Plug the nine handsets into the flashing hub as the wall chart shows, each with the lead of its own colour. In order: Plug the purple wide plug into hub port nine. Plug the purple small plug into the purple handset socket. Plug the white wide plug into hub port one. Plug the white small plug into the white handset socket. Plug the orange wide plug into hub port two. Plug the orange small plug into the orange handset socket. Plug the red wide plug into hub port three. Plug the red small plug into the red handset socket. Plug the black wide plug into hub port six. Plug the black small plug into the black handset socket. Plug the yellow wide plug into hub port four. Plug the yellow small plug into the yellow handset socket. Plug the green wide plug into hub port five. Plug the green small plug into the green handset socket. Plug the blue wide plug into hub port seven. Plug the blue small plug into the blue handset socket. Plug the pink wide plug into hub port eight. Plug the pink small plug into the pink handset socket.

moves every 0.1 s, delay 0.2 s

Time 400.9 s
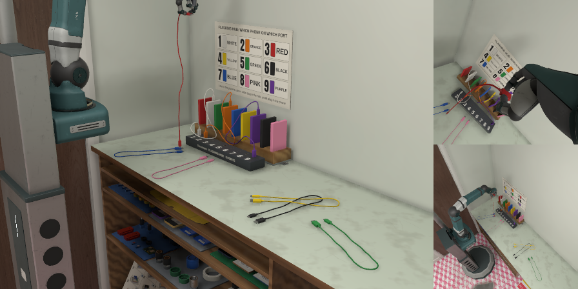C519 R476550753502600502570497571004t518533606i519560608m506545563e395499665

R542500461499511499500
R540501460499511500500
R539500459500511500500
R537499457500511499500
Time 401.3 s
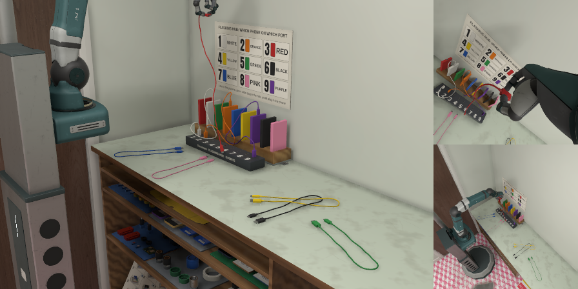C519 R495550737502600502582497557004t518533606i519560608m506545563e400499665

R536500456500511499500
R534500455499511500500
R533500454499510499500
R530500454498507498500
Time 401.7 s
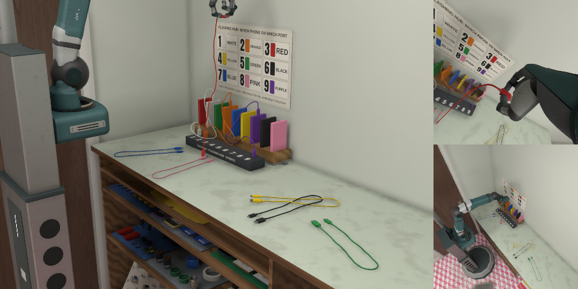C519 R508550722503600502589497545004t518533606i519560608m506545563e403499665

R527500455496504497500
R525500456494501496500
R524500456492499496500
R522500457491497496500
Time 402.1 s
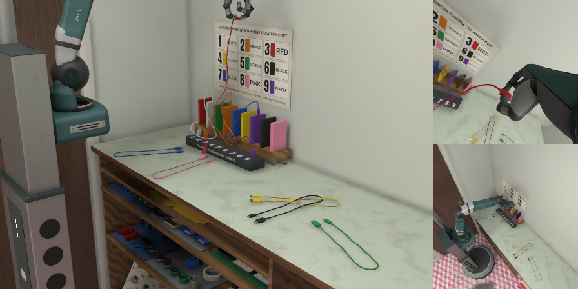C519 R522550701507600496593495537004t518533606i519560608m506545563e408500663

R520500458490496495500
R518499458489495495500
R517500461489495496500
R515500467491495497500
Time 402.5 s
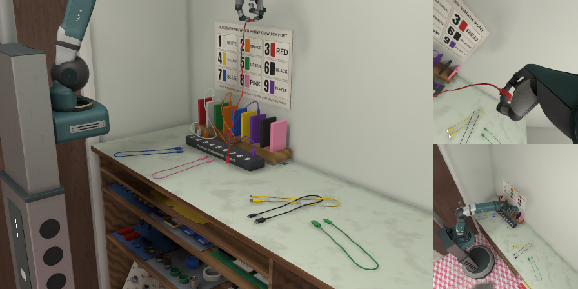C519 R530550686513598485591495542004t518533606i519560608m506545563e411501662

R512500474493497497500
R506500484496498498500
hold
hold
